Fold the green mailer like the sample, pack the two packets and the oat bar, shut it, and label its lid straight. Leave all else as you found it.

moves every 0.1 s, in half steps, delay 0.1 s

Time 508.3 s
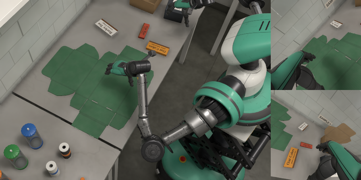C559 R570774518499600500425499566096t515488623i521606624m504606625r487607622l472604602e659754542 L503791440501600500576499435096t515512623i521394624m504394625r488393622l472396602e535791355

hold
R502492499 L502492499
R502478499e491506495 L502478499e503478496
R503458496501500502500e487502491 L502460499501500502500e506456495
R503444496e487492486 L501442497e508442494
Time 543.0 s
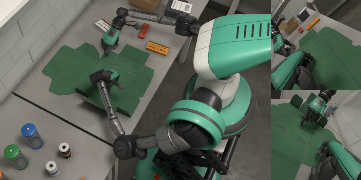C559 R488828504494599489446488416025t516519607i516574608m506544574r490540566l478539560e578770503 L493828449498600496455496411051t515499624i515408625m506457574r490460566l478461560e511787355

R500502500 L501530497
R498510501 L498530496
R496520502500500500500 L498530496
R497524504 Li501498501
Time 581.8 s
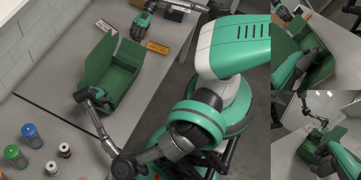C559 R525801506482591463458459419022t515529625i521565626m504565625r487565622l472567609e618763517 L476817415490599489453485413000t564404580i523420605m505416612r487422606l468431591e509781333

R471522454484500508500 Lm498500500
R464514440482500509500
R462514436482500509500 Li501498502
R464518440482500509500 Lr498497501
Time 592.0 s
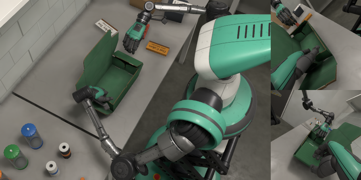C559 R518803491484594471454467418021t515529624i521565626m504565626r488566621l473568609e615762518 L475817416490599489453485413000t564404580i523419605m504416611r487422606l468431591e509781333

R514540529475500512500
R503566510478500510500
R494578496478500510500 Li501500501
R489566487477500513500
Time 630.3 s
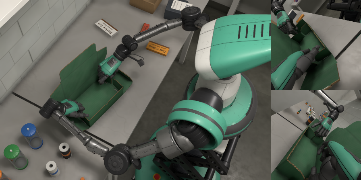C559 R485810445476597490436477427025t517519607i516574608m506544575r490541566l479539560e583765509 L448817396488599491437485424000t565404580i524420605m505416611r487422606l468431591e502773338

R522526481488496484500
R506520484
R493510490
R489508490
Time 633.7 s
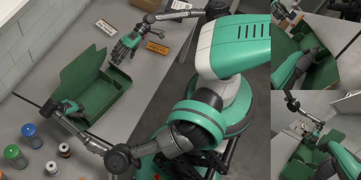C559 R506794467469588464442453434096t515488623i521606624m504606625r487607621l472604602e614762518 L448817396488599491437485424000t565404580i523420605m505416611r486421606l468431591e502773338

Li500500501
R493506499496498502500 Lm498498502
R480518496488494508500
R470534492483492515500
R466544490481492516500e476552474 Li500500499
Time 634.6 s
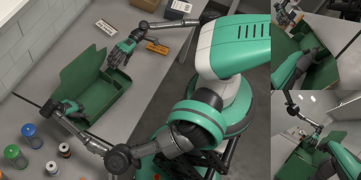C559 R500806464461577449453436439096t515488623i521606624m504606625r487607621l472604602e608776510 L448818396487599491437485424000t565404580i523420604m505416611r487422606l468431591e502773338

R491572495494500505500
R485546487
R480516481
R481492485
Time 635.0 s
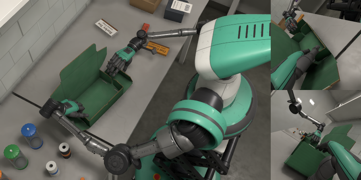C559 R498818463459574446455433441096t515488623i521606624m504606625r487607621l472604602e607782506 L448818396488599491437485424000t565404580i523420605m505416611r487422606l468431591e502773338

R489480490
R489474492 L496518500i501500500
R489474490t500502501 Lm499497503r500499501
hold
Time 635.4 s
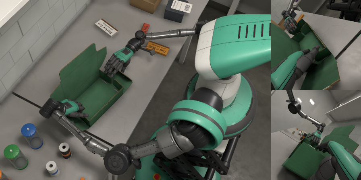C559 R496814460459574447455433441096t515486622i521606624m504606625r487607621l472604602e605781506 L448817397487599491437485424000t565404580i523420605m505416611r487422606l468431591e502773338

R494496496t500503501 Li500499500
R496502500
Rt500503501
Rt500503501
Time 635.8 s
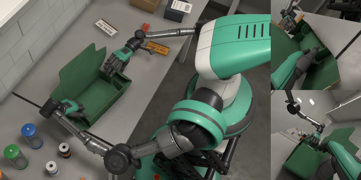C559 R495812459459574447455433441096t515487623i521606624m504606625r487607621l472604602e605781506 L448817397487599491437485424000t565404580i524419605m505416611r487422606l468431591e502773338

Lm499496503
hold
hold
Lm499496504
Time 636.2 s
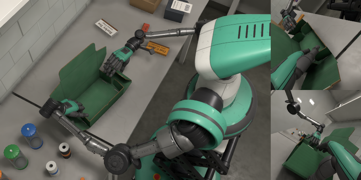C559 R495812459459574447455433441096t515488623i521606624m504606625r487607621l472604602e605781506 L448817397487599491437485423000t565404580i523419605m505416611r487422606l468431591e502773338

Li500501501r501499501
hold
hold
Lr500499501
R494498496t500503501i500499500m500499500r500496500l500497501
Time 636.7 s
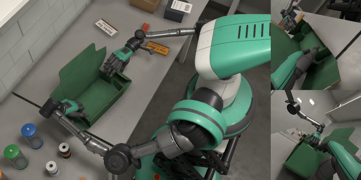C559 R495812459459574447455433441096t515488623i521606624m504606625r487607621l472604602e605781506 L448817397488599491437485423000t565404580i523420605m505416611r488421606l468431591e502773338

R491490491500502500500t500507502i500497501m500498500r500494500l500496502 Lr499499501
R489482486t500514504i500494502m500496501 Lr499499500
R485482483t501521504i500490503m500494501e492490506
R484484485t501515503i500493502 Lr499500500
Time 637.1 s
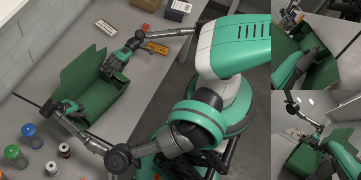C559 R494809457459574447455433441086t515499626i521599626m504602626r487601621l472600604e604780507 L448817397488599491437485423000t565404580i523420605m505415612r487421606l468431591e502773338

R486490489t501521502i500491502m500495501
R489494492499500498500i500493501m500496500 Lm498497502r499500500
R490496494t501523498i500489501m500494500 Li501499500
R491498495501500497500t501510499i500496500m500498500 Lm497497502
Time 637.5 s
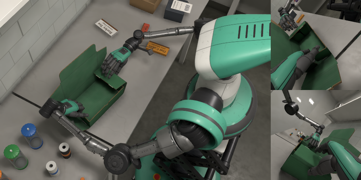C559 R493807455459574447454433441061t515517628i520589628m504597626r487601621l472600604e602779507 L448817397488599490437485424000t565404580i522420605m506415612r487422606l468431591e502773338

R491502495t501512498i500496500m500498500
R491502495502500499500t500471498i501512498m500496500r500482501l500492503
R490502494502500499500t500480496i501500497m500491499r500485500l501488505 Lm497498501
R490502494t500484495i500496497m500490499r500488500l501488504 Lm497499501
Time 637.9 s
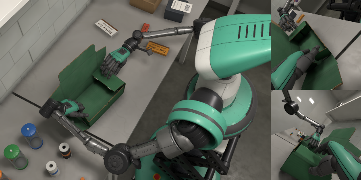C559 R492807454460575448454434440065t515512627i521591628m504592626r487591622l472596606e601779507 L448817397488599490437485424000t565404580i523419605m505415612r486421606l468431591e502773338

R491502495501500497500t500493495i500497498m500498499r500501499l501496502 Li501501501
R492504497503500496500t500491500i500506500m500499500r500499500l500498500
R495504498t500494502i500502500l500499500
R496506497t500502502i500499500r500495500l500496500
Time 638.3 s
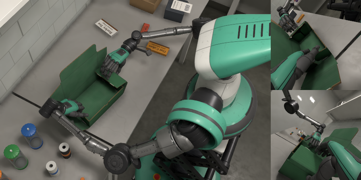C559 R491807453461577449453436440076t515496623i521589626m504586625r487586622l473587609e600778507 L448818397488599490438485423000t565404580i522420605m504415611r486422606l468431591e502773338

R497506499502500499500t500515502i500493500m500498500l500497500 Li502500501
R497508499t501526500i500490500m500496499 Lm499499501r501500500
R496506502502500499500t502536497i500484499m500492499
R498506501501500497500m500494499
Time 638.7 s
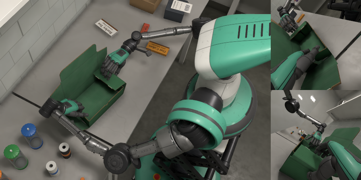C559 R491809453461577450453437439054t515513625i521580626m504583625r487582621l473584609e600778507 L448817397488599490438485423000t565404580i523420605m504416611r487422606l468431591e502773338

R498506501503500496500t501519496i500492499m500496499
R497506499t500501500i500501500m500501500
R497506499502500499500t501503499i500490499m500489500r500494500l500494500
R497506499502500499500t500497500i500493499m500490500r500489500l500489500 Lm499498502r500499501
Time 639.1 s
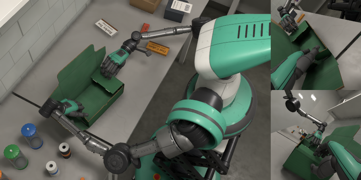C559 R491809453462578451452438438031t515530623i521572625m504578624r487582621l473584609e599778507 L447817397488599490438485423000t565404580i523420605m504416611r487422605l468431591e502773338

R498508501t500497500i500496500m500492500r500484500l500485500
R498506501502500499500t500501500m500496501r500487500l500487500 Lr499499501
R498506501501500497500t500501500i500499500 Li502501501
R498504501t500502500i500498500m500498500 Lr499499500
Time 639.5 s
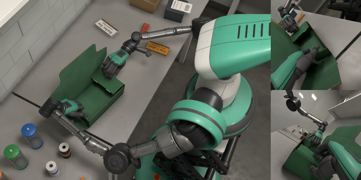C559 R491811453463579452452439437026t515526624i521567625m504567625r487564622l473566609e599778507 L448817397488599490438485423000t565404580i523420605m504416611r487422606l468431591e502773338

R498504501501500497500t500504500i500497500m500498500r500498500l500498500 Lm500498502
R498502501502500499500m500497499r500498500l500498500
R496502500i500498500r500497500l500498500
Rt500505499i500497500m500496499r500497500l500497500
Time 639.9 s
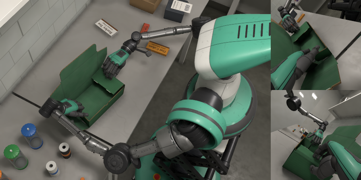C559 R491811454463580452451440437024t515527624i521564625m504566625r487562622l472564609e599777508 L447817397488599490438485423000t565404580i523420605m505416611r487422605l468431591e502773338

Li502500501m499497502
R497502499t500505499m500498500
Rt500506499i500497499l500499500
Rt500505499l500499500
